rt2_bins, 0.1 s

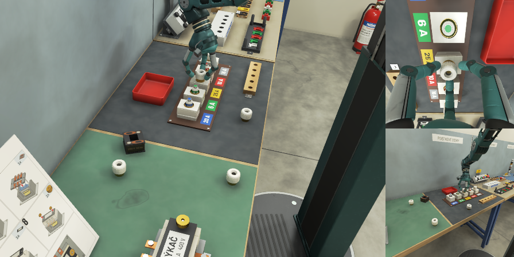R 388 -263 76, 1 0 -100, 67 -74 1, 43, tips 0 -30 152, 26 15 153, -26 15 152. Base. Camera 548 881 749, -10 -77 -62, -99 7 8

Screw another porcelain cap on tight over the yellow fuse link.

0 128 128 127 127 128 170 182 128 128 128 128 128 128 128 128 128 128 128 128
